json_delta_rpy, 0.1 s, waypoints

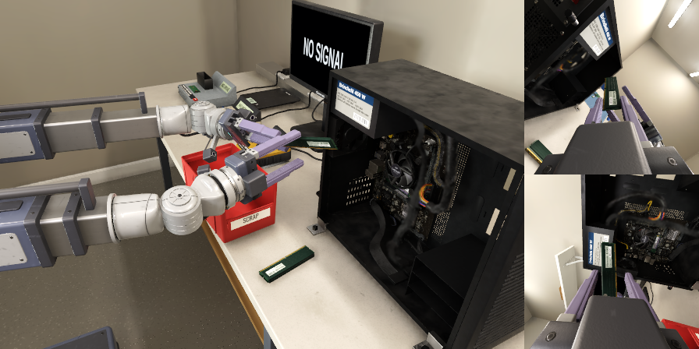R 718 -229 275, 97 21 11, 13 -5 -99, 50. L 714 -174 270, 35 -93 10, -56 -13 82, 32. Camera 396 -778 622, 36 77 -53, 90 -43 -1

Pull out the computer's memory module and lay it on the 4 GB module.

{"right": {"position": {"x": -0.1, "y": 0.4, "z": -1.0}, "rotation": {"roll": 0.3, "pitch": 0.2, "yaw": -0.5}}, "left": {"position": {"x": 0.7, "y": -0.5, "z": -0.3}, "rotation": {"roll": -11.6, "pitch": 26.2, "yaw": -5.3}, "grip": 0.00}}
